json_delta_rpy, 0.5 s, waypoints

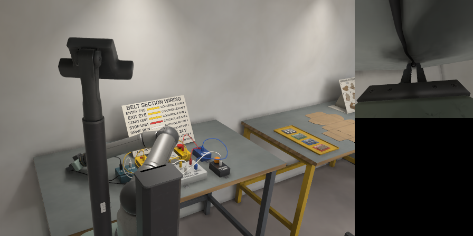R 664 120 16, 64 50 -58, -62 79 -1, 13. Base. Camera -748 308 882, 80 -46 -39, -49 -87 3

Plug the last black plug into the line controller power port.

{"arm": {"position": {"x": 0.5, "y": 0.4, "z": 18.5}, "rotation": {"roll": -3.5, "pitch": 4.8, "yaw": -0.2}, "grip": 0.00}}
